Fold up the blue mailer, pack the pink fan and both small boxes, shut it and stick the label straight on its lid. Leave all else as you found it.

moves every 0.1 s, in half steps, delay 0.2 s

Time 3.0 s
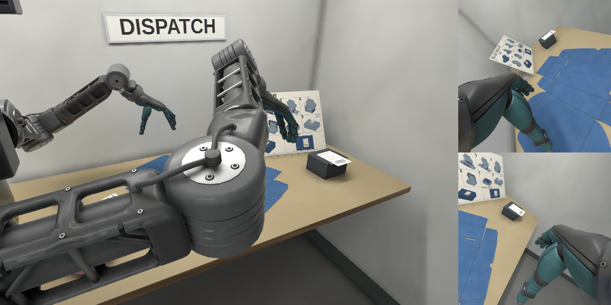C526 R524566409500600500589500545096t515488623i521606624m504606625r487607622e498540308 L434589485500600500410500456096t515512623i521394624m504394625r487393622e334584463

hold
R500498500 L500498500
R500492500e500492500 L500492500e500492500
R500484500e500484500 L500484500e500484500
R500478500e500476500 L500478500e500478500
R500472500e500472500 L500472500e500472500
R500464500e500466500 L500464500e500464500
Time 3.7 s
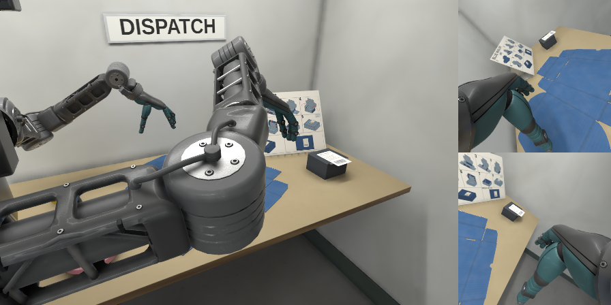C526 R524564409500600500589500545096t515488623i521606624m504606625r487607622e498537308 L434587485500600500410500456096t515512623i521394624m504394625r487393622e334581463

R500458500e500460500 L500458500e500458500
R500452500e498454501 L500454500e501456502
R500452500e498456501 L500452500e502456503
R500458500e498460501 L500458500e501460502
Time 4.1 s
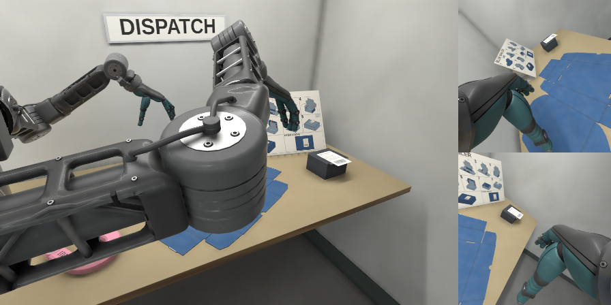C526 R524556409500600500589500545096t515488623i521606624m504606625r487607622e498528308 L434578485500600500410500456096t515512623i521394624m504394625r487393622e335573463

R500462500e500462500 L500462500e500462500
R500462500e500462500 L500462500e500462500
R500464500e500464500 L500464500e500462500
R500466500e500466500 L500466500e500464500
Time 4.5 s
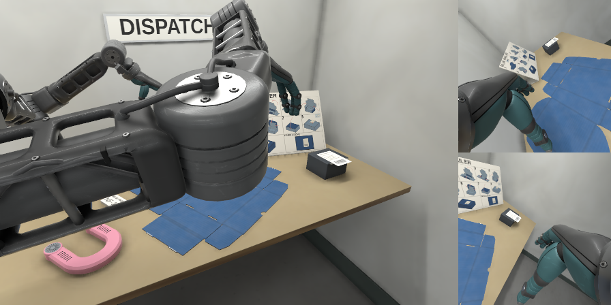C526 R524545409500600500589500545096t515488623i521606624m504606625r487607622e497519308 L434568485500600500410500456096t515512623i521394624m504394625r487393622e335564463

R500466500e500466500 L500464500e500464500
R500464500e500464500 L500464500e502464499
R500460500e500460500 L500460500e500462500
R500460500e500460500 L500460500e500460500
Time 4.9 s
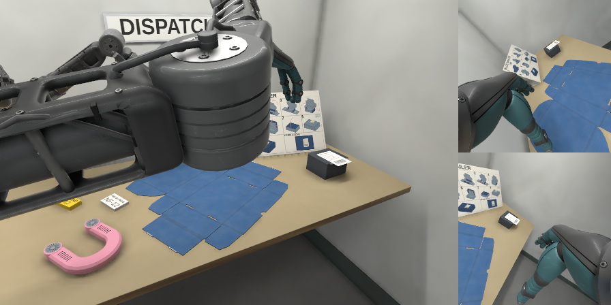C526 R524538409500600500589500545096t515488623i521606624m504606625r487607622e497511308 L434561485500600500410500456096t515512623i521394624m504394625r487393622e335556463

R500462500e500460500 L500460500e500460500
R500464500e500462500 L500462500e500462500
R500462500e500462500 L500464500e500462500
R500460500e500462500 L500462500e500462500
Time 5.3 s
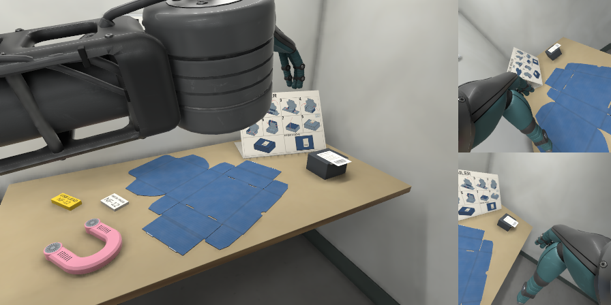C526 R524530409500600500589500545096t515488623i521606624m504606625r487607622e497503308 L434552485500600500410500456096t515512623i521394624m504394625r487393622e335547464

R500460500e500462500 L500460500e500462500
R500462500e500462500 L500462500e500462500
R500462500e500462500 L500462500e500462500
R500462500e500462500 L500462500e500462500
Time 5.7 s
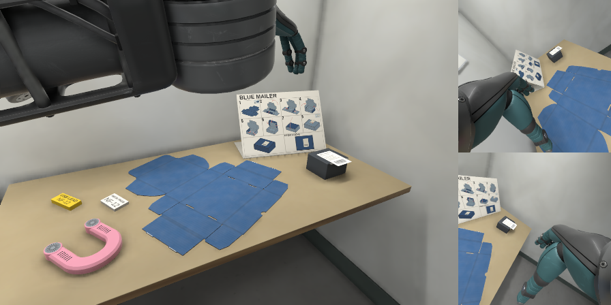C526 R524520409500600500589500545096t515488623i521606624m504606625r487607622e497494308 L434543485500600500410500456096t515512623i521394624m504394625r487393622e335539464

R500466500e500464500 L500464500e499464498
R500462500e500462500 L500462500e500462500
R500460500e500460500 L500460500e500460500
R501458502e500458500 L500458500e500458500
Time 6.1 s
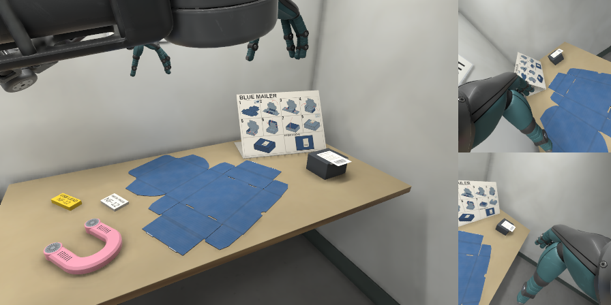C526 R524513409500600500589500545096t515488623i521606624m504606625r487607622e497486308 L434536485500600500410500456096t515512623i521394624m504394625r487393622e335531463

R500458500e500458500 L500458500e500458500
R500462500e500460500 L500462500e500460500
R500462500e500462500 L500462500e500462500
R500462500e500462500 L500462500e500462500
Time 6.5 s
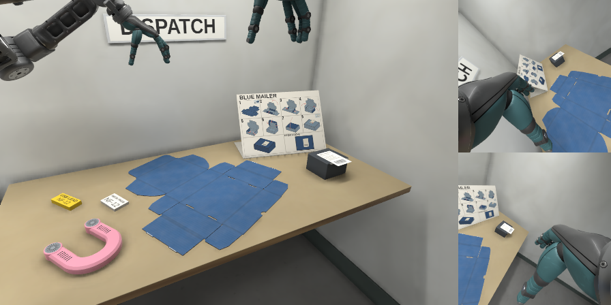C526 R524504409500600500589500545096t515488623i521606624m504606625r487607622e497477308 L434527485500600500410500456096t515512623i521394624m504394625r487393622e335522464

R500460500e500462500 L500462500e500462500
R500462500e500462500 L500464500e500462500
R500462500e500462500 L500462500e500462500
R500462500e500462500 L500462500e500462500
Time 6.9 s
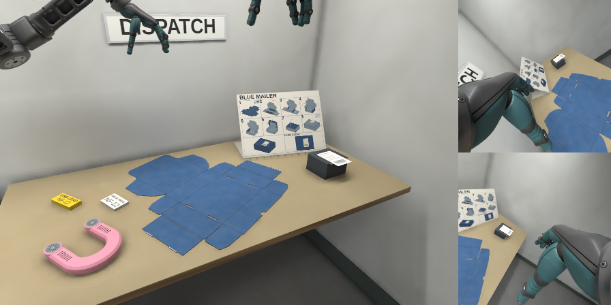C526 R524496409500600500589500545096t515488623i521606624m504606625r487607622e497469308 L434519485500600500410500456096t515512623i521394624m504394625r487393622e335513463

R500464500e500464500 L500464500e500464500
R500466500e500464500 L500466500e500464500
R500464500e500464500 L500464500e500464500
R500466500e500464500 L500464500e502464499
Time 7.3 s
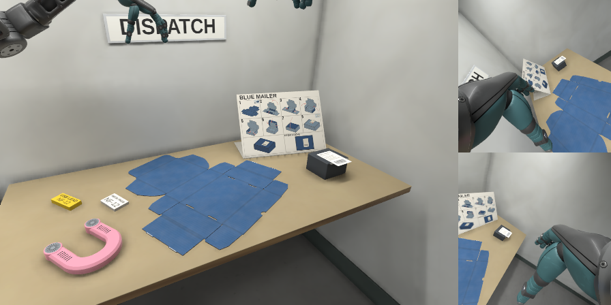C526 R524488409500600500589500545096t515488623i521606624m504606625r487607622e497461308 L434511485500600500410500456096t515512623i521394624m504394625r487393622e335505463

R500472500e502466499 L500470500e500468496
R500478500e502472499 L500478500e497474495
R500486500e502484499 L500488500e499484498
L500494500
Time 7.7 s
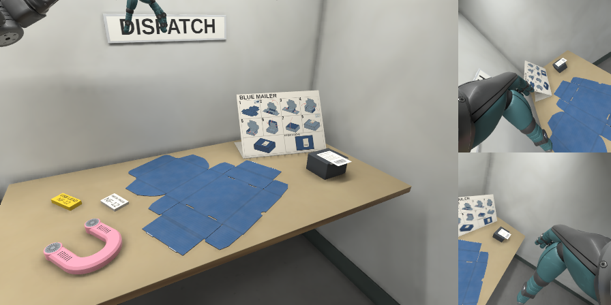C526 R524481409500600500589500545096t515488623i521606624m504606625r487607622e498453308 L434503485500600500410500456096t515512623i521394624m504394625r487393622e334498463

hold
hold
R500496500
hold
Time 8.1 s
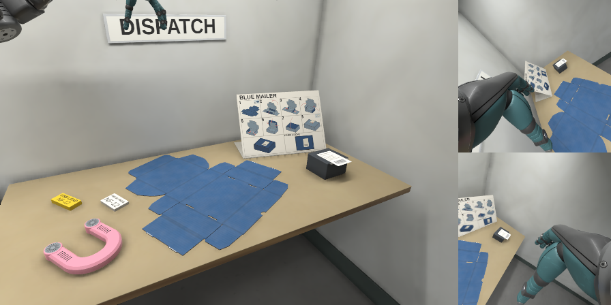C526 R524480409500600500589500545096t515488623i521606624m504606625r487607622e498453308 L434502485500600500410500456096t515512623i521394624m504394625r487393622e334498463

R499500498 L500500500
R492512486 L496510493500496500500
R484528470 L491522482500492500500
R474546450 L485536469500488500500
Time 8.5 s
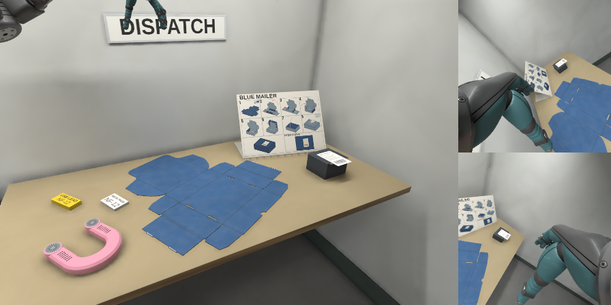C526 R524480408500600500589500545096t515488623i521606624m504606625r487607622e498453307 L434503485500600500410500456096t515512623i521394624m504394625r487393622e334498462

R466560438 L481546462500484500500
R460566433 L481552458500484500500
R459566431 L481552458500482500500
R461566430 L480552461500482500500
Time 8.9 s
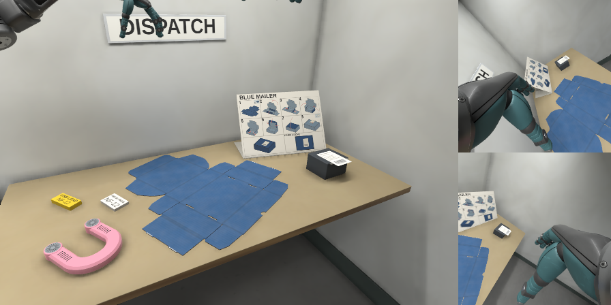C526 R518491397500600501589500545096t515488623i521606624m504606625r487607622e501460293 L431511478500600500415500447096t515512623i521394624m504394625r487393622e330507455

R461568430 L479554459500484500500
R463562436 L481560462501484502500
R467554443 L483570466499484503500
R470550448 L485584469498486501500
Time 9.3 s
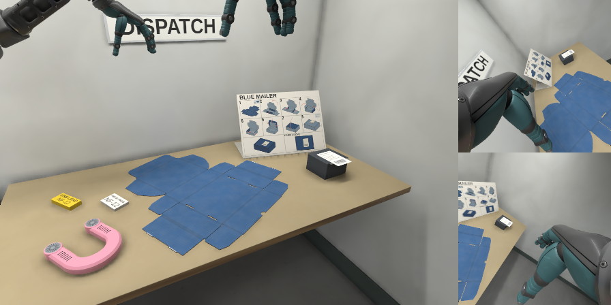C526 R509505382500600501589499545096t515488623i521606624m504606625r487607622e502466278 L426523469501600500423500436096t515512623i521394624m504394625r487393622e325513446

R471548450 L485594469500488500500e465516444
R470554444 L483594466500486500500e467514443
R465560437 L481590462500484500500e471516443
R462566432 L481580458500484500500
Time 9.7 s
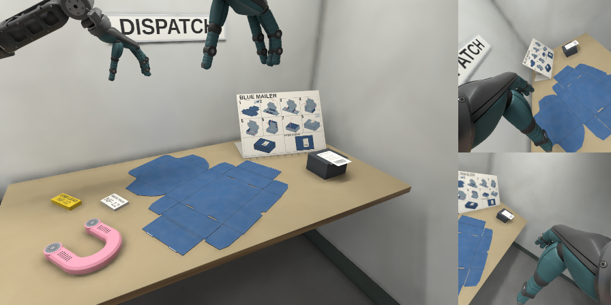C526 R502518369500600501589499545096t515488623i521606624m504606625r487607622e500471267 L423544461500600500432500427096t515512623i521394624m504394625r487393622e318518434

R459566431 L479568459500484500500
R459566431 L479556459500484500500
R462566432 L479550459501482502500
R464570435 L482542459501482502500
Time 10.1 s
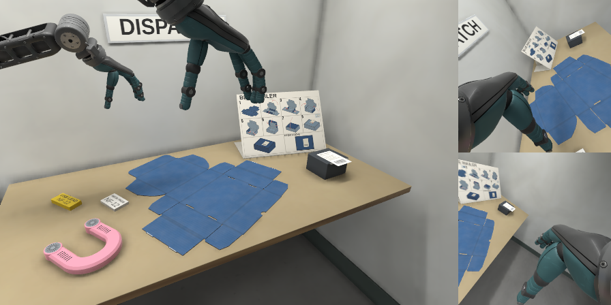C526 R494530355500600501589499545096t515488623i521606624m504606625r487607622e495476253 L419558453500600499440500420096t515512623i521394624m504394625r487393622e313521422

R466572441 L482534464500486500500
R472564451 L485524472500490500500
R481550465 L490516480500492500500
R486542473 L495512484500492500500
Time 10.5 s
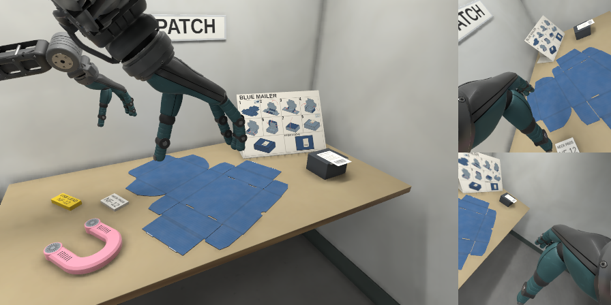C526 R486546342500600501589500545096t515488623i521606624m504606625r487607622e488481242 L414566445500600500450500413096t515512623i521394624m504394625r487393622e311523412

R485542479e503488501 L493510485500494500500
R479532492502500503500e531450535 L493508488500494500500
R482518502504498502500e549418559 L496504490
R497512488500500500500e545400569 L499502494500498500500
